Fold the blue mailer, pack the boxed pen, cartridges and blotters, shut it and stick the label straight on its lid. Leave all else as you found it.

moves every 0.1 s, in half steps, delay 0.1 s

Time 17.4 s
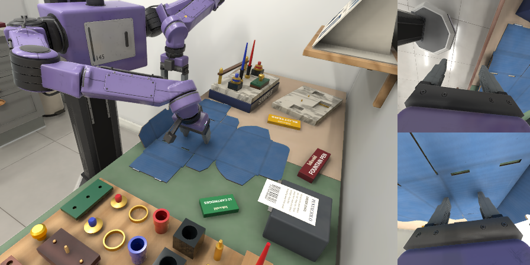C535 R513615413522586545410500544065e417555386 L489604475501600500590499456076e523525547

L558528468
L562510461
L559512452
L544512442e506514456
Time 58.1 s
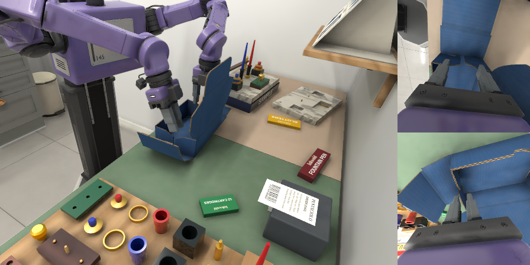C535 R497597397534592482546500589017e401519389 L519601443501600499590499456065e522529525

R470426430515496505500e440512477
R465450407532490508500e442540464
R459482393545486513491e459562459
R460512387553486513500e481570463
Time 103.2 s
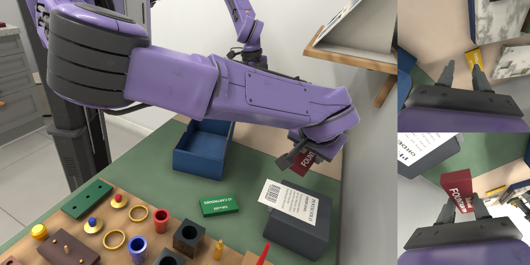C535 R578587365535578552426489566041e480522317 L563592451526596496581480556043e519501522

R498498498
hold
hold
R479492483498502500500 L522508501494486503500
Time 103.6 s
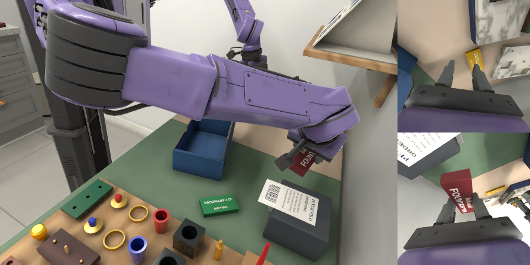C535 R578587365535578552426489566041e480522317 L563592451526596496581480556043e519501522

R454482460496506503500 L548518499489470508510
R423470431492510503500 L581530498484448513500
R402464412491514505500 L603538497480436515518e525556462
R390460399491514505500 L603538497480436513500e523560462
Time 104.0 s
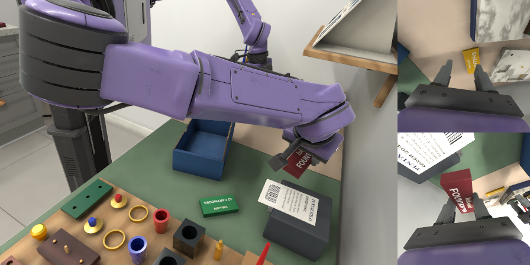C535 R572585360536579550428490568041e473521313 L569594451523597495573486567053e521503520

R383460394491516505500 L587532497481444511510
R381458395489514506500 L555518500487464506500
R379458395489516506500 L526508500
R379458395489514508500
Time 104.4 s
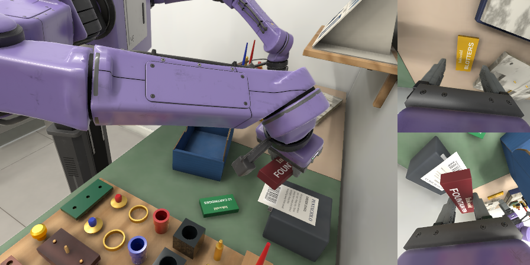C535 R554578343538582542434492575041e450523307 L584600450518598491547499588081e524512514

R376460401489510510500
R367470425489492518500
R360482458490470528500
R361500505492446538500
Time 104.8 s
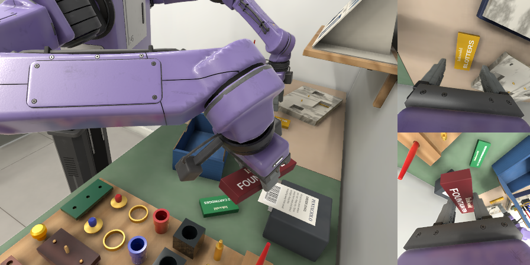C535 R533571327536587535439494579041e430530309 L585600450518598491545500589081e524513514

R369516546495426545500
R387530582497418547500
R405536605500418540500
R438540627504434524500
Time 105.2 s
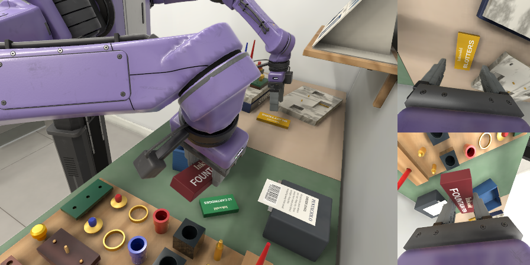C535 R512573331504592538418481554041e426531309 L585600450519598491545500589081e524513514

R467544643507454507500
R499544652511474490500
R521544655513490478500
R535544654516500471500
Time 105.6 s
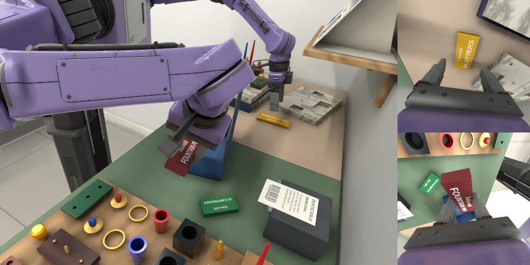C535 R504580353484591538407473527041e433529308 L585600450519598491545500589081e524513514

R541544654517504467500
R543544653517504465500
R541540652517504465500
R536534634516504469500
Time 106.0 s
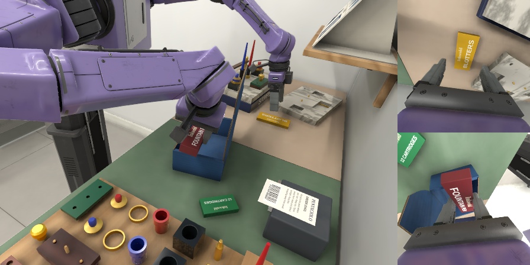C535 R511588378499589545404486525041e442527307 L585600450519598491545500589081e524513514

R529526609515502476500e576494507 Le500500500
R517516570510502484500
R507508535
hold
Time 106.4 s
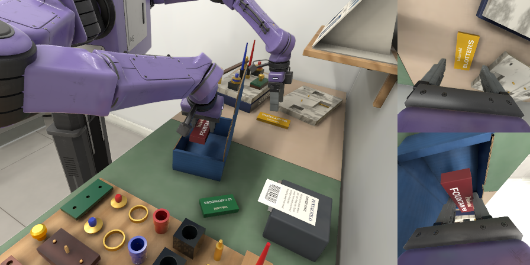C535 R516593397513585551403498526041e455525308 L585600450519598491545500589081e524513514

hold
hold
hold
R502524500 L502518500
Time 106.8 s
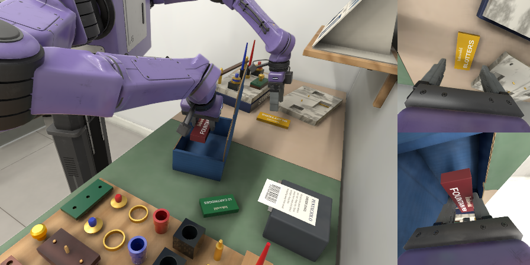C535 R516593398514584552404500527041e456525308 L585600450519598491545500589081e524513514

R504548497 L504534499
R506574497 L506556499500498500500
R510586497 L510564499
R508580497 L508562499
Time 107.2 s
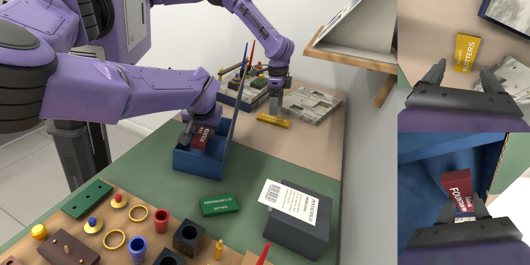C535 R517601398514584552404500527041e458526308 L586606450518598491545500589081e525515512

R504566497 L508550497e504538487
R502550498 L504538499
R498538498e513510504 L502530498
R498524500e507514503 L502520500
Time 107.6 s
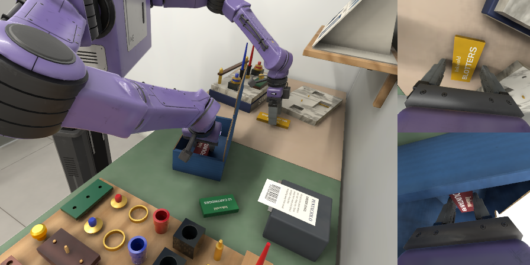C535 R518612398514584552404499527041e464527310 L587614450518598491544500590081e526521510

R500510500500500500512e500508500 L500510500500500500497
hold
R500504500 L500500500
hold
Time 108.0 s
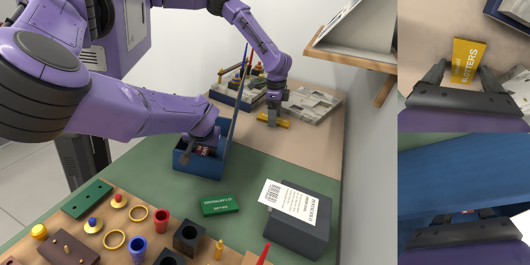C535 R518614398514584552404499527053e464529310 L587616450518598491545500590081e526523509

hold
L500500500500500500497
hold
L500500500500500500497
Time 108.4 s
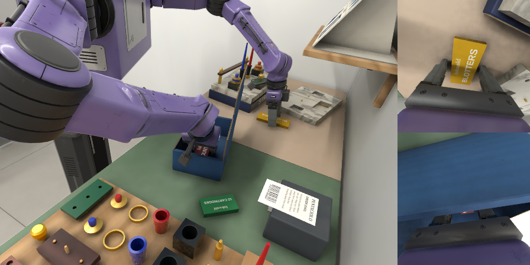C535 R517614398514584552404500526053e465529310 L587616450518598491544500590075e526523509

hold
L500500500500500500497
hold
L500500500500500500497
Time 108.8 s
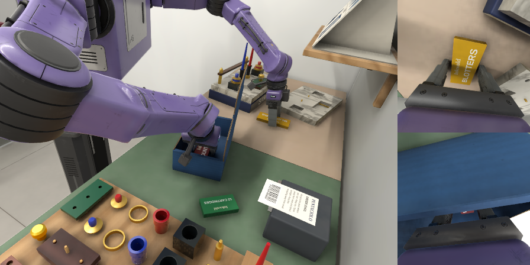C535 R517614398514584552404500527053e464529310 L587616450518598491545500590069e526523509

hold
L500500500500500500497
hold
L500500500500500500497
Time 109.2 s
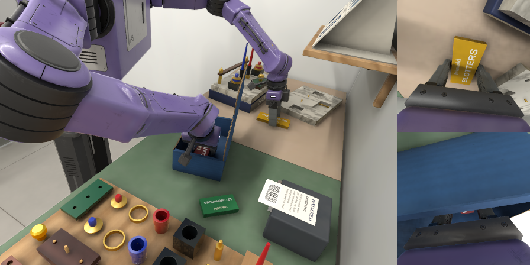C535 R517614398514584552404500527053e464529310 L587616450518598491545500590063e526523509

hold
L500500500500500500497
hold
L500500500500500500497
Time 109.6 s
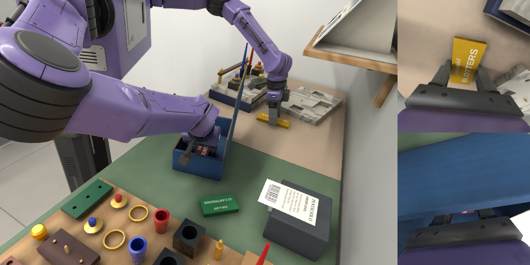C535 R517614398514584552404500527053e464529310 L587616450518598491545500590057e526524509

hold
L500500500500500500497
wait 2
R500494500 L500496500
R500472500 L500480500
R498440502 L498458500
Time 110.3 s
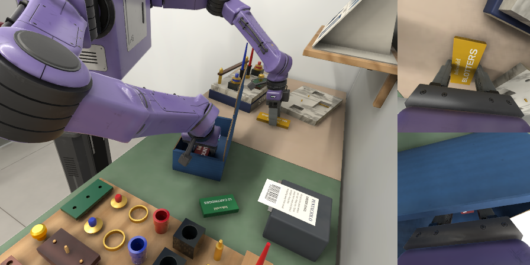C535 R517614398514584552404499526053e464529310 L587616450518598491545500590054e526523509

R496406503 L491428497
R493388497 L481404495
R486394472500504502500 L459394496500506500500e486428539
R478414437501506506500 L433398498500514500500e478426554
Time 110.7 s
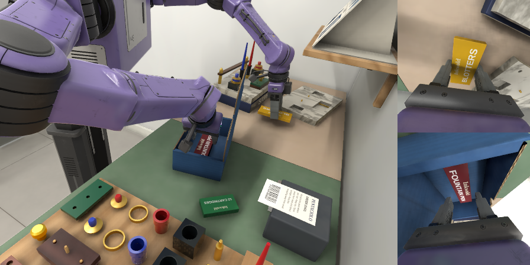C535 R517602398514584552404500527053e459526309 L586607449518598491545500590054e525517511

R470448395502510512500 L398422505500528500500e472436571
R466476366502512514509 L371444513500538500500e466444580
R461496350502514516500 L351464520500546502500e460456587
R461504346502516516512 L345472521500548502500e458464583
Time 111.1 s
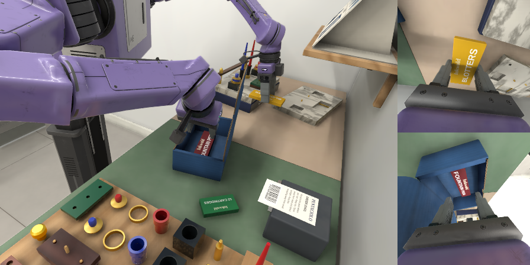C535 R513590384513584552405495531055e439527307 L572592450518598489555500583054e521505521

R470508353496528517500 L343474522500550502500e457472577
R482514367491544518504 L343476520500550502500e456476571
R505522398480566515500 L343476516500552502500e460484559
R522528430472584514500 L345480503500554502500e470486541
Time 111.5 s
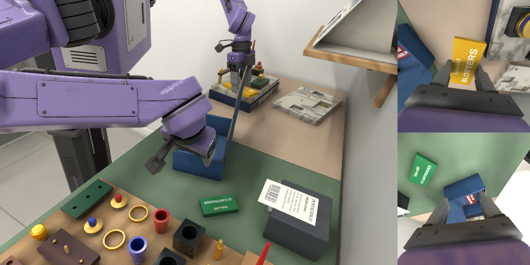C535 R508591360513586550411487545071e421531311 L547588453514598484576500565054e514500534

R540532454466592513500 L365490464500560502500e499490496
R551534462464594516500 L391502423500564502500e530498445
R559534461466588517500 L428514383500564502500e553508397
R560532457472576518500 L458524359500560502500e561522369
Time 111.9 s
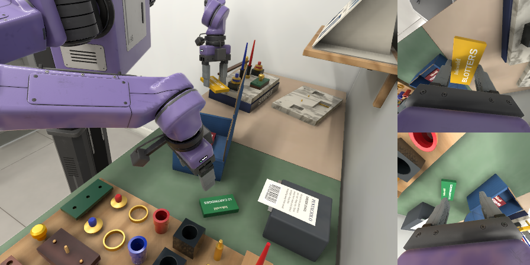C535 R513596350524594525444492583071e422529311 L524585449508598480593499537054e512498536

R544522467482552513500 L477528346500556502500e557536356
L482528341498554500500e549550355
R506502497 L482528343498554500500e535556355
L483526347498552500500e521560359
